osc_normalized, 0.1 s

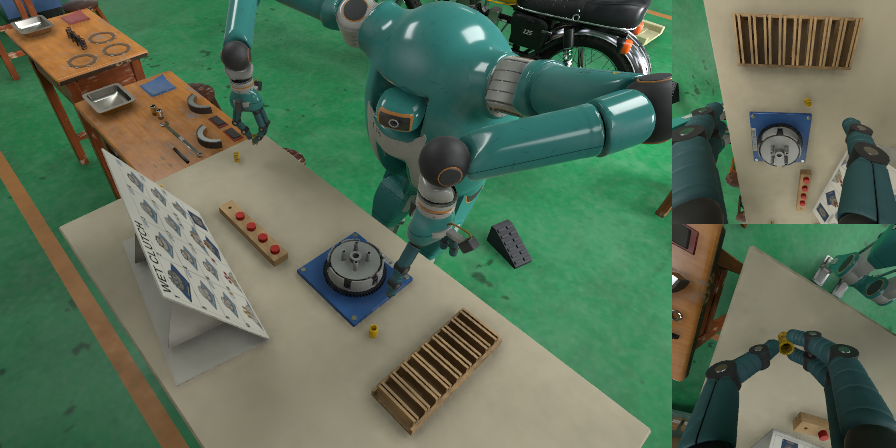R 341 -339 70, -5 5 -100, -52 85 7, 6, tips 0 -13 145, 12 11 146, -12 11 146. L 427 347 204, 0 1 -100, 100 0 0, 126, tips 0 76 145, 12 -74 146, -12 -74 147. Base. Camera 882 630 848, -46 -52 -72, -76 65 1

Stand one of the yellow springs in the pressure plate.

[0.028, 0.140, 0.024, 0.006, 0.000, 0.017, 1.00, 0.000, 0.000, 0.000, 0.000, 0.000, 0.000, 0.000, 0.000, 0.000, 0.000, 0.000, 0.000, 0.000, 0.000, 0.000, -1.00, 0.000, 0.000, 0.000, 0.000, 0.000, 0.000, 0.000, 0.000, 0.000, 0.000, 0.000, 0.000]
